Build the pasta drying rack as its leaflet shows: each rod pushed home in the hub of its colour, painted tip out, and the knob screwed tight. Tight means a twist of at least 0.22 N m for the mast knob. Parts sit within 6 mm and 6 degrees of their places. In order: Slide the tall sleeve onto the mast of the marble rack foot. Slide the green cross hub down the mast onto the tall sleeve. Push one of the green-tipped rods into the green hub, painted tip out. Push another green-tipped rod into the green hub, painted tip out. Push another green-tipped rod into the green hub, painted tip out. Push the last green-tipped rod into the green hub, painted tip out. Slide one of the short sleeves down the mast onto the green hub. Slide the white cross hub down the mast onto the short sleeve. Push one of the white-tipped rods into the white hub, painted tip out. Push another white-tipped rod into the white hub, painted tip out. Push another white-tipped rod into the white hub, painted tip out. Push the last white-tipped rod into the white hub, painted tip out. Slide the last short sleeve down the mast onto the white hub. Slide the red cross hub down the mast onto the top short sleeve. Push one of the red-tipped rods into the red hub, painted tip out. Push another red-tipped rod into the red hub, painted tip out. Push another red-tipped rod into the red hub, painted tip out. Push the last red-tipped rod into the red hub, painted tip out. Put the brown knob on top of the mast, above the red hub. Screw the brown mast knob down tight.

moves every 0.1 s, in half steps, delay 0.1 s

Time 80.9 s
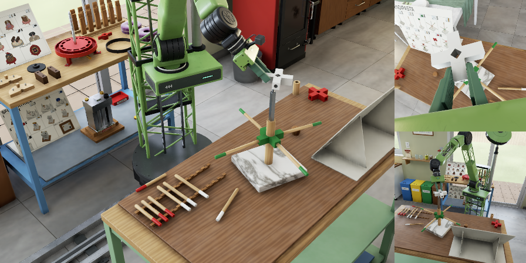C536 R552697588568571479471499404024e480600701

R495514496
R498504499
hold
hold
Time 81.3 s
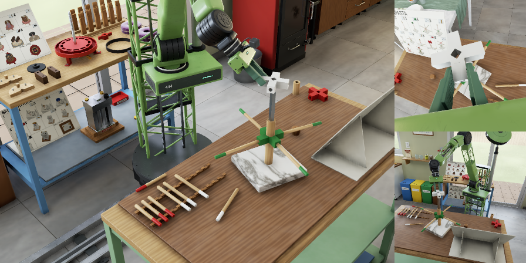C536 R551699587567570477468499405024e479601700

R501510498500502500500
R501520498
R502526501
R500526500501500498500
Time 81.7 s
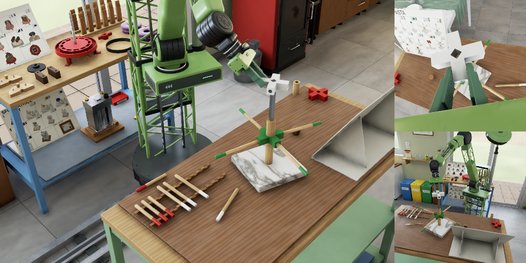C536 R551702587567570476468499405024e480601699

R500526500
R500532500
R500550500
R500574500
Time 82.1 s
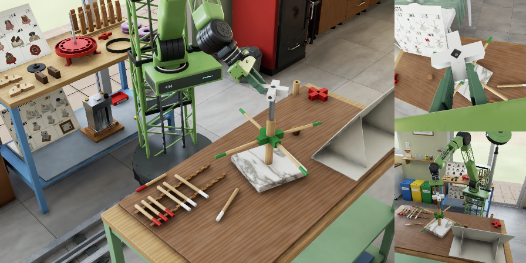C536 R551707587568570476468500405024e480603697

R501588498
R500584500
R500568500
R500546500
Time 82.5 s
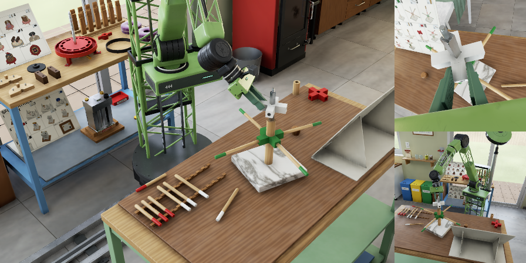C536 R551726587568570477468500405024e483609687

R500528500
R500518500
hold
R500502500
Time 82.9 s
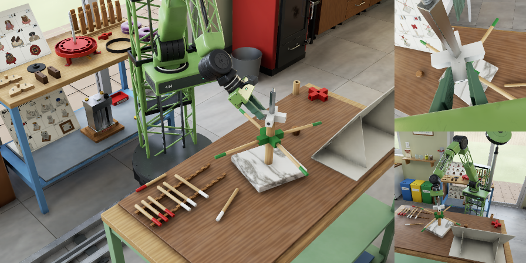C536 R551732587568570477468500405024e484611685

hold
hold
R500500500500500500515
R500500500500500500514
hold
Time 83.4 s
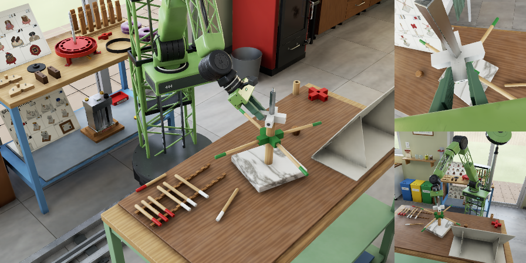C536 R551732587568570477468500405027e484611685

hold
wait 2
R495494503
R485486506
R467476510501500503500
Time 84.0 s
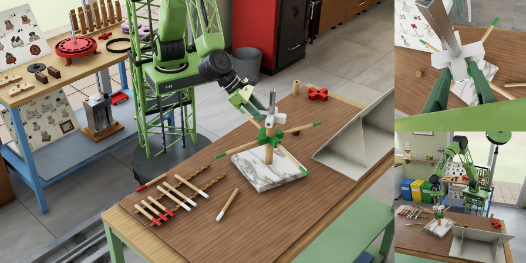C536 R550731587568570477468500405038e484610685

R446474516505502504500
R423496515513504511494
R406538503523506520500
R404570485527508526490
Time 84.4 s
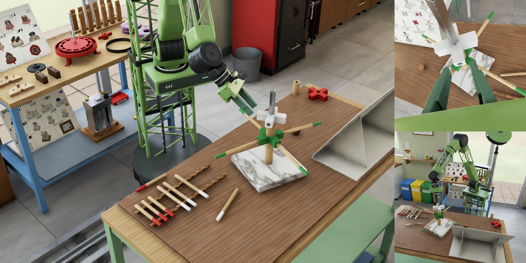C536 R536729590563575480465504406033e477607688

R405580469529510528500
R408580455526512530495
R411576443524512529500
R413572438520514530496
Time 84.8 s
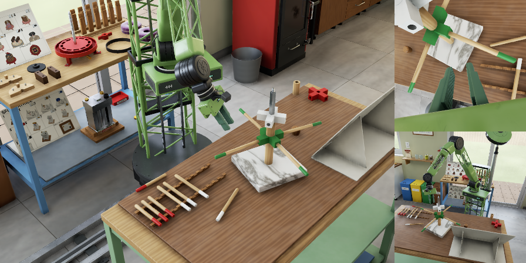C536 R516745583545589492456515411022e473617674

R415570432515516530500
R417566426513516530500
R418564422509518530500
R421564421507518530500
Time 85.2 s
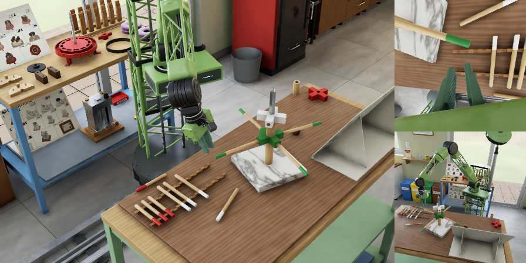C536 R500758570528596499445515418018e471627662

R425560422505518529500
R434558425502516526500
R447550438499514523500
R462538456499510516500
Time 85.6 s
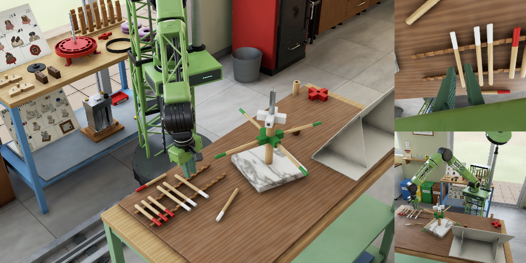C536 R483772553506600501432505427018e469644646

R477530473499506510500
R489520488
hold
R501502498
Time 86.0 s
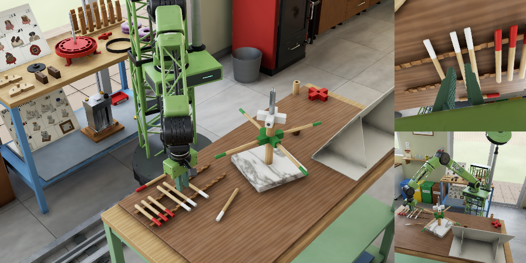C536 R478777548500600500429501430018e469648642

hold
hold
R500516500
R500530500
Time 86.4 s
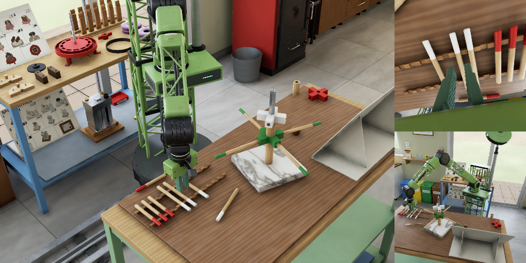C536 R478777547500600500429500430018e469649642

R501542498
R500540500
R500534500
R500524500
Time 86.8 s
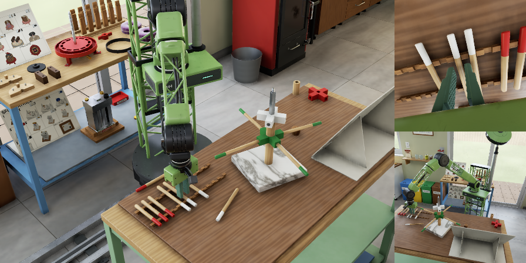C536 R478786547500600500429500429018e470653639

R501514498
hold
hold
R499498502500500500482
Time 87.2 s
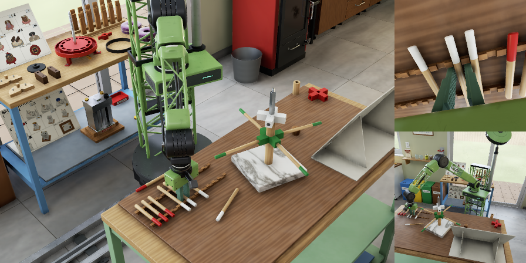C536 R478788547500600500429500430018e470654638

hold
R500500500
hold
hold
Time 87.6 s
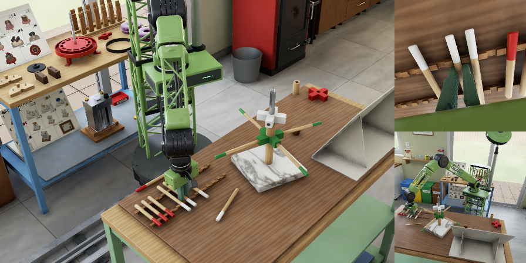C536 R478788547500600500429500430011e470654638

hold
R500486500
R501468503500504500500
R513450513500522500500
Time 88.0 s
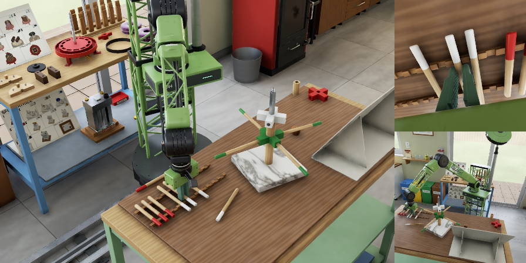C536 R478785548500600500428500430011e470652639

R524442523500542500500
R534436532500556500500
R536440537500564500500
R538444538500566500500
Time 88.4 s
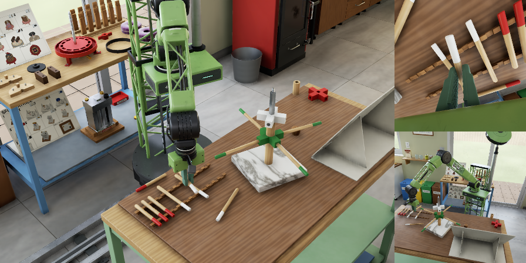C536 R484774553500600499410500457011e472645645

R535446539500566500500
R534450543502566501500
R536452544502568501500
R534454543500568500500
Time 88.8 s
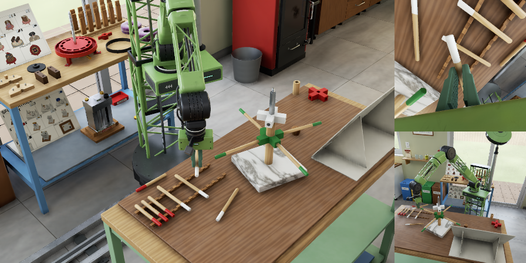C536 R492762562500600500400500506011e476635655

R534452545501566498500
R534456545501566498500
R531458546500568500500
R530458548502568501500
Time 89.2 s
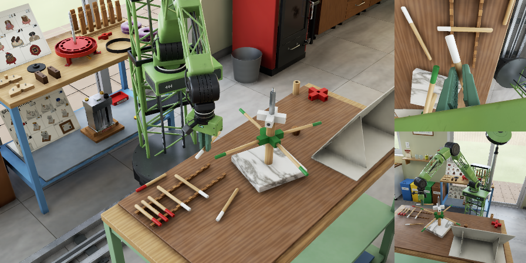C536 R500752573500600499420500560011e480624667

R530460548502566501500
R530464548500566500500
R530464548500568500500
R530464550500568500500
